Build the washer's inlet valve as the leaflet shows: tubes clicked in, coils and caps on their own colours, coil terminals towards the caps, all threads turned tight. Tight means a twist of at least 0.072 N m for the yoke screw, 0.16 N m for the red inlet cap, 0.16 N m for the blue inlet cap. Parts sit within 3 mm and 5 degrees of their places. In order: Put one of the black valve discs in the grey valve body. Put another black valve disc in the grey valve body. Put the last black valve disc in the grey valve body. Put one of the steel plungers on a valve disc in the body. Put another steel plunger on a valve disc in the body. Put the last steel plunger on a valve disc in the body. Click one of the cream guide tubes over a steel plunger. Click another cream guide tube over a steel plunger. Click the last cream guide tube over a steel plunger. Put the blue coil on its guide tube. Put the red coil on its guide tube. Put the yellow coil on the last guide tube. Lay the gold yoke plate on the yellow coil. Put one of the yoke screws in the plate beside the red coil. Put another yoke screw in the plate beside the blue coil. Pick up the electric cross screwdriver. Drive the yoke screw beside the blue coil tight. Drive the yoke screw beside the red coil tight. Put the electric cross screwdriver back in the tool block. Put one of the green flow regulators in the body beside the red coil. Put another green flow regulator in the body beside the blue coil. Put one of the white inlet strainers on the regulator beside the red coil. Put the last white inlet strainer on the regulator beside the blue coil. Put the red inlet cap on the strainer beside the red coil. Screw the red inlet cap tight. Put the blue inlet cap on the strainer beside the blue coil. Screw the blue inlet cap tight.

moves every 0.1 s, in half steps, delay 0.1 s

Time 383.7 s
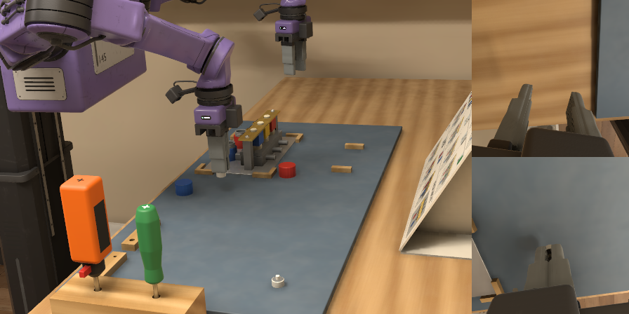C520 R486626579501600500467501405005e435540519 L531615707500600500442500419040e469562764

R516434624e573444579
R520462648e594456602
R522484663e602470619
R523494670e599482629
R521498672e591492638
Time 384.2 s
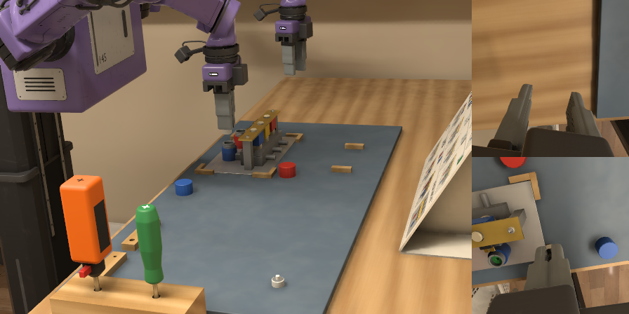C520 R490615608500600499467499405005e453528540 L531615708500600500442500419040e469562764

R521502672e578500642
R521508665503500499500e567510641
R519520654e555522634
R515536623e542532609
R511550587e531538581
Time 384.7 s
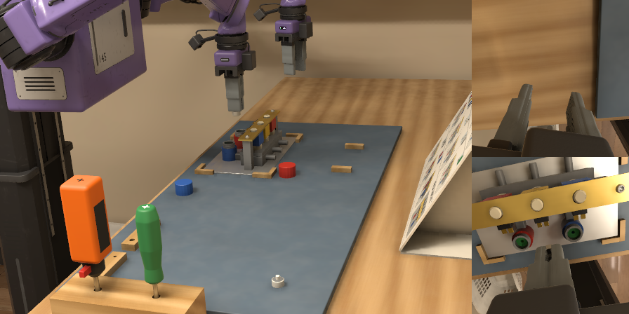C520 R494617639499600499467499405005e467530567 L531615708500600500442499419040e469562764

R508554548e521534549
R503548521e515528526
R501532506
hold
R501506498
